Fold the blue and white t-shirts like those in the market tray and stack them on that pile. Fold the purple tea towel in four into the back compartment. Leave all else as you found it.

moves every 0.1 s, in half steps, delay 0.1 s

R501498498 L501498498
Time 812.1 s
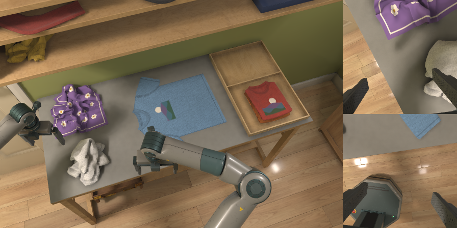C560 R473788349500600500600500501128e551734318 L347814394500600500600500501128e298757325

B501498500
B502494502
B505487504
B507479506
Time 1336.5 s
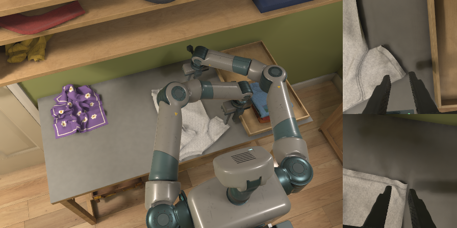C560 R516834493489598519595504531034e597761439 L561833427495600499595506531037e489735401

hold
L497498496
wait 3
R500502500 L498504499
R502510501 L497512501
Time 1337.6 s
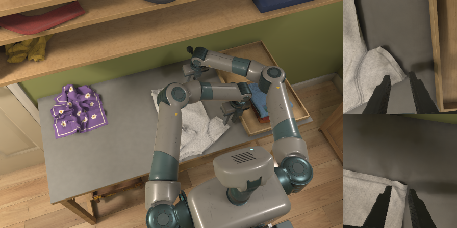C560 R516838493490598517595505531034e595764438 L560837428495600499595505531034e489739402

R504534505 L495540504e495550506
R503526504497500501500 L497530501e495550506
R502514501
L498506499
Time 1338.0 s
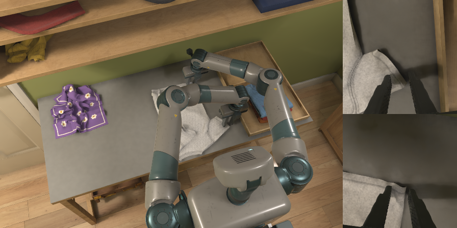C560 R517844495490598515595505531034e594766438 L560844429495600499595505531034e488746403

hold
hold
L499500497
R501502498501500498500 L499502497
R500504500 L499504497
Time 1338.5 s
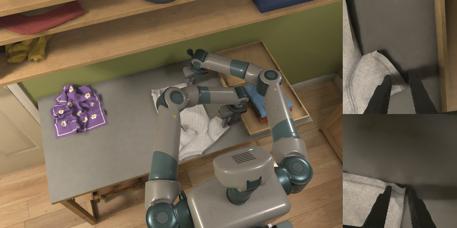C560 R517844495490598515595505531034e595767438 L560845429495600499595505531034e488746403

R500506500 L500504496499502502500
R498506499 L497504496
R499506497 L497504496
R499506497 L497504496500500500495
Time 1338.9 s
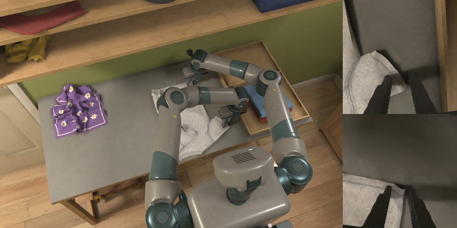C560 R517845495490598516595505531034e594767438 L560846429494600499595506530034e489747403

R498508499 L496504495
R498506499499500497493 L493504496501500498495
R495504497 L491502495
R493504496500500500486 L491502495500500500495
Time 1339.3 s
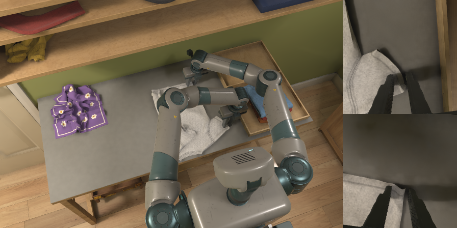C560 R516845495490598515595505531027e593767438 L559846429495600499595505530024e488747403

R491504495500500500500 L489504494
R492504494500500500494 L491502495500500500495
R489504494 L489502494
R489504494 L491502495500500500497
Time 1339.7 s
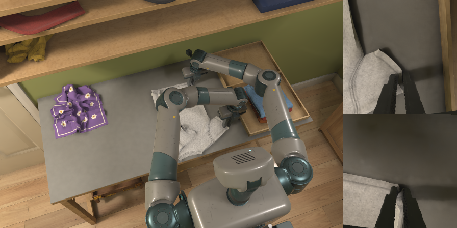C560 R516845495490598515595505531013e592767438 L558846428495600499595506530014e487747403

L491502495500500500493
R492504494500500500493 L493502496500500500494
R492504494500500500493 L493502496
R492504494 L491502495
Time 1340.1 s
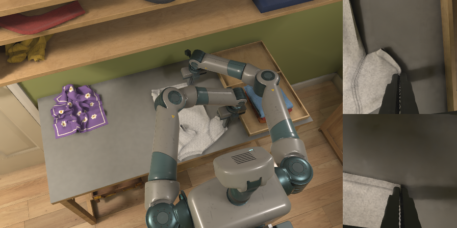C560 R514845494490598515595504531004e591767438 L557846428495600499595505530003e486746403

L491502495
hold
R496504495500500500495 L493502496
hold
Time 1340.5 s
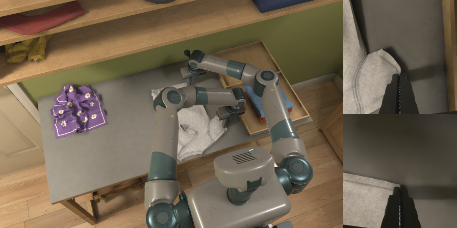C560 R514845494491598515595504531003e591767438 L557846428495600499595505531003e485746403

hold
L496502498
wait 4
R497500496501500498500 L493488496501500498500
R497496494 L488472496
R495488493504500497500 L480446494500500496500
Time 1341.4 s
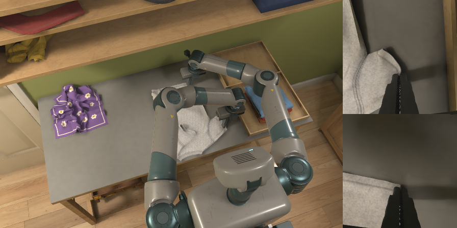C560 R514845494491598515595504531003e591767438 L556845428495600499595505531003e484745403

R493482492505500496500 L473426491501500494500
R493478492505500494500 L465420489502498492500
R490478493506500492500 L458426485503498490500e429452490
R488480492507500490500 L448436482503498490500e417456486
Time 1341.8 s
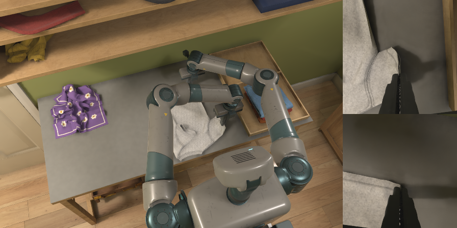C560 R513843493493598517595502531003e590766438 L553836427498600500595502531003e478740402

R486482493508500488500 L439442479504500488500e405460482
R483484493507500486500 L429450477503500486500e392468478
R480486492507500486500 L422456473503500486500
R476488490507500486500 L418466471503500486500
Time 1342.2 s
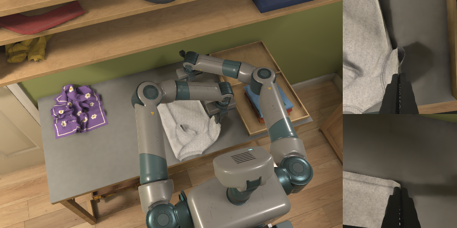C560 R511840493500598521595494531003e584762438 L542825424506600502595494531003e458731399

R478490491509500487500 L414474471503500486500
R478494491510500485500 L415486472504500484500
R478498491510500485500 L415498472505500482500
R476500490511498483500 L418510471505500482500
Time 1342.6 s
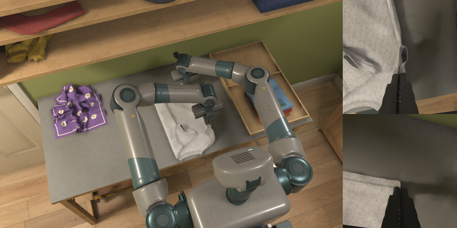C560 R507839491507596526594485530003e577761437 L528821420514599504594485531003e439730393

R478500491513498484500 L417520473505500482500e382532445
R478500491512498486500 L419526474505500482500e388538442
R478502491512498486500 L423532474505500482500e392546439
R480504492510498485500 L431538476506500480500e400552437
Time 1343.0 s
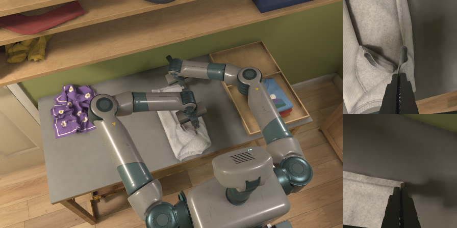C560 R503840490515594532592475530003e569761436 L515825416524597507592475530003e420736384

R477506492510498485500 L435544478506500480500e404560434
R480508492510500485500 L441556479506500480500e409568432
R481508493510500485500 L447560481506500480500e420572436
R484508492509498487500 L457558482505500482500
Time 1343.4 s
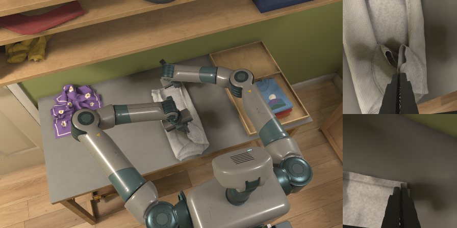C560 R499841489523590537589466529003e561762434 L504832413535593510588464530003e405746373

R489506494507498490500 L468546488505500487500
L481530493
hold
R503500499
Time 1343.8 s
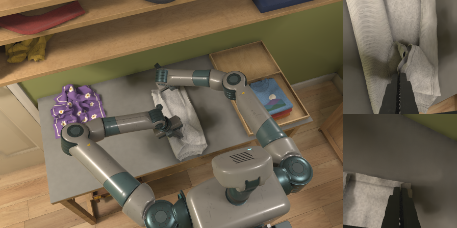C560 R497842489527588540587460528003e556762432 L499840411542590512585456528003e399752368

hold
hold
hold
hold
L504498497
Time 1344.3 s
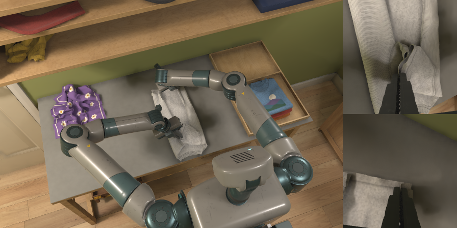C560 R497843489527588540587460528003e556762432 L499840411542590512585456528003e399752368

R505498498 L507498499
R507498499
hold
hold
hold
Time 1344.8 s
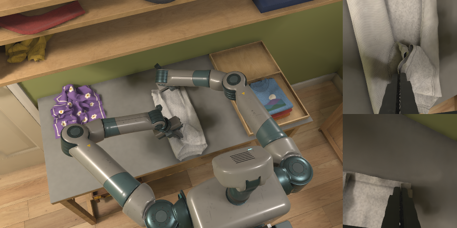C560 R498843489527588540587460528003e557762432 L499840411542590512585456528003e399752368

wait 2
R499498497 L499500497
R497498496 L495500497
R495496497 L489500494
R493496496 L488500494
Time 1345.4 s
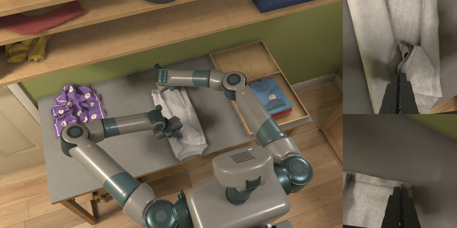C560 R497843489527588540587460528003e556762432 L498840411542590512585456528003e398752367

R493496496 L488500494
R495496497 L489500494
R496498498
R499498497500500500511 L497498496500500500511
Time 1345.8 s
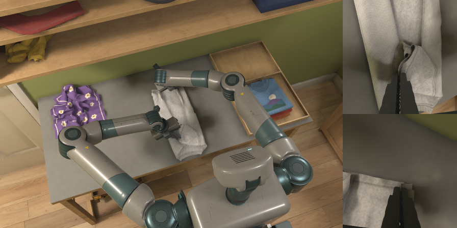C560 R496842488527588540587460528003e555762431 L496840411542590512585456528003e397753365

hold
R501496498500500500514 L499498497500500500517
R499496497
R499496497 L499496497
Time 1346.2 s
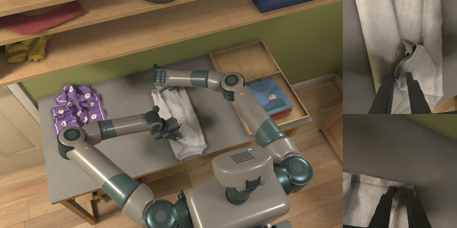C560 R495842488527588540587460528025e554762431 L496840410542590512585456528024e396753365

R499496497
R496494495 L495494497
R474494489 L475496492
R453492482499500502506 L454496485500502500504
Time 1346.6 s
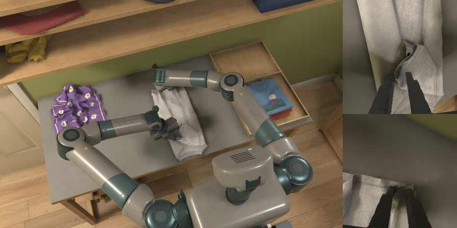C560 R494842488527588540587460528025e553762431 L495840410542590512585456529024e395752364

R456484481494502508500 L436488480502508505500
R480470483487502516506 L429476481503514511506
R520446488481504524500 L432454492504522518500e482454470
R552430486477504531507 L443440502504528522503e494440486
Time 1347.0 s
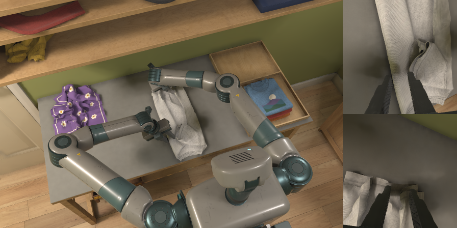C560 R489838485522591535590467529037e552760431 L483837408539591511589459522032e390749356

R566428482475504530500 L452438514506532523500e506444501
R566440473476504528508 L462450521508536520500e512452508
R560456459477502522500 L466464530510540516500e513474514
R556468448478502516508 L469476538510544512500e512486515
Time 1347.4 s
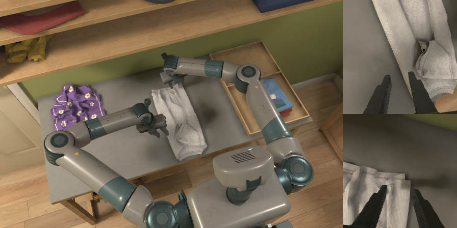C560 R499828482507597523594486531052e573755437 L476829411530595508595469503035e391741356

R557476437478500511500 L472482546511546510500e513494518
R558480427479500510508 L473486551511548510503
R560484419479500510500 L473488556512548511500
R557486412479500510508 L473488560513548509503
